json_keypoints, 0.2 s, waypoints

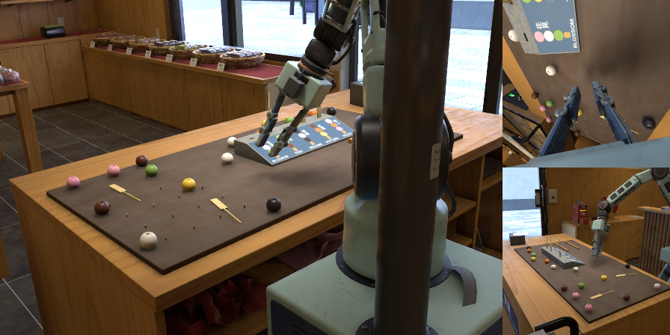R 520 -211 94, 39 32 -86, -86 -22 -47, 27. Base. Camera -352 532 468, 74 -58 -35, -63 -77 -5
{"arm": {"points": [473.2, -248.8, 197.5, 540.4, -205.8, 104.8, 500.2, -215.9, 82.8]}, "base": [0.0, 0.0, 0.000]}

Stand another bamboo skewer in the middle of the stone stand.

{"arm": {"points": [471.7, -198.4, 196.1, 529.1, -156.5, 96.6, 491.7, -177.3, 77.3]}, "base": [-0.4, -0.3, 0.000]}
